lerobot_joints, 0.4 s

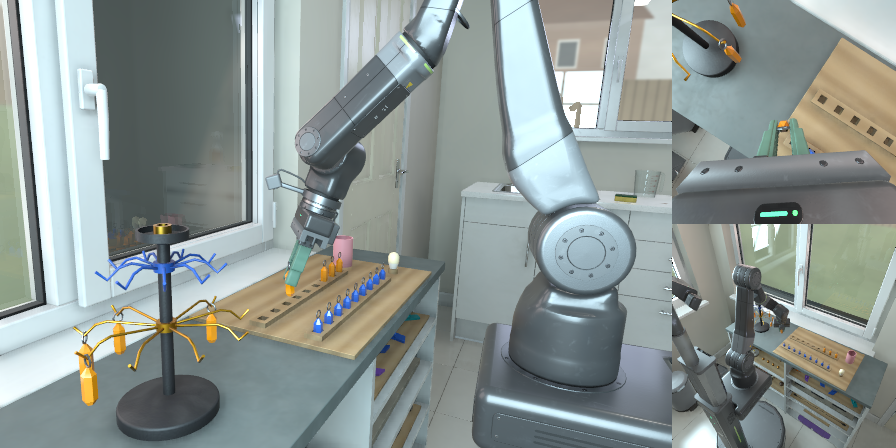R joints -5 28 106 20 30 -45, 495 10 131, 28 19 -94, 56 -83 0, 16. Torso joints 489. Base. Camera 153 710 381, 35 -92 -19, -93 -36 3
{"j1.pos": -4.6, "j2.pos": 28.0, "j3.pos": 106.0, "j4.pos": 19.6, "j5.pos": 29.8, "j6.pos": -44.9, "grip.pos": 14, "t1.pos": 489.4, "forward.pos": 0.0, "left.pos": 0.0, "turn_left.pos": 0.0}

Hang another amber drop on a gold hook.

{"j1.pos": -17.7, "j2.pos": 26.8, "j3.pos": 107.0, "j4.pos": 22.6, "j5.pos": 29.1, "j6.pos": -47.8, "grip.pos": 0, "t1.pos": 489.4, "forward.pos": 0.0, "left.pos": 0.1, "turn_left.pos": 0.0}
